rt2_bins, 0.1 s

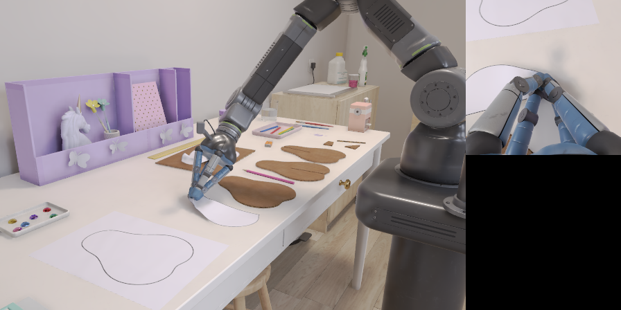R 471 274 37, 5 72 -70, 67 -54 -51, 1, tips 0 -7 149, 4 2 151, 0 11 151, -7 -1 152. Camera -56 909 382, 53 -79 -30, -83 -56 1

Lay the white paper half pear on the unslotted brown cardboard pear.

0 128 128 144 129 129 128 255 128 128 128 128 128 128 128 128 128 128 128 128
